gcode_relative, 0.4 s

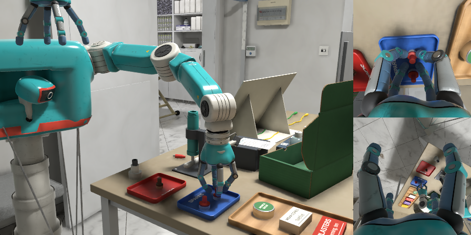R 418 27 410, 0 0 -100, 0 100 0, 126, tips 0 -73 123, 72 0 123, 0 72 123, -72 0 123. L 619 354 35, 1 2 -100, 50 86 2, 24, tips 0 19 123, 19 0 123, 0 -19 124, -19 0 124. Camera 1216 -155 410, -82 53 -23, 54 84 0

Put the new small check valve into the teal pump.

T2 G91 G1 X0.0 Y0.0 Z0.0 A0.0 B0.0 C0.0 S6.5
T2 M100 (thumb) 0.0 -4.6 0.0
T2 M100 (index) -3.2 0.0 0.1
T2 M100 (middle) 0.0 4.9 0.0
T2 M100 (ring) 4.8 0.0 0.2
